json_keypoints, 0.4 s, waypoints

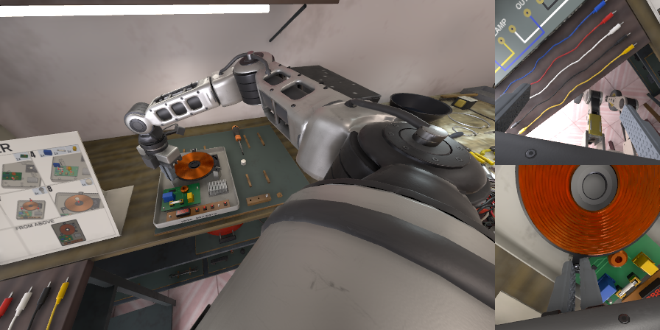R 516 -194 874, 0 0 -100, -96 -27 0, 8. L 403 295 1081, 0 0 -100, 0 -100 0, 110. Base. Head -52 45. Camera 90 -64 1287, 44 -56 -71, -79 -62 0
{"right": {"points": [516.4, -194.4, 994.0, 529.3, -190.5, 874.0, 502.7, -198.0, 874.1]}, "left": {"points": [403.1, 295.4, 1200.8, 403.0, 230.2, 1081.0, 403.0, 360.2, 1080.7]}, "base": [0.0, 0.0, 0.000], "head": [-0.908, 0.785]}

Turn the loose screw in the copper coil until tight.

{"right": {"points": [516.1, -194.2, 994.1, 526.8, -201.1, 874.1, 505.5, -187.1, 874.1]}, "base": [0.4, 0.1, 0.000]}
